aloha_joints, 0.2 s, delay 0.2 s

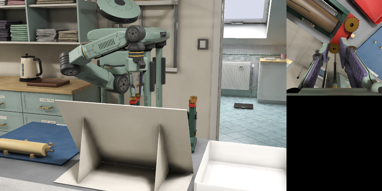R joints 20 111 -64 101 -63 110 52, 572 253 1073, 0 0 -100, 63 -77 0, 24. Torso joints 618. Base. Camera 1814 731 1358, -92 -33 -22, -34 94 -1
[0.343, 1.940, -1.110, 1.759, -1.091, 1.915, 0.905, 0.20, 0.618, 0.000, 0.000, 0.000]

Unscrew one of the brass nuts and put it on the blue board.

[0.341, 1.937, -1.110, 1.760, -1.093, 1.918, -0.036, 0.16, 0.619, 0.000, 0.000, 0.000]
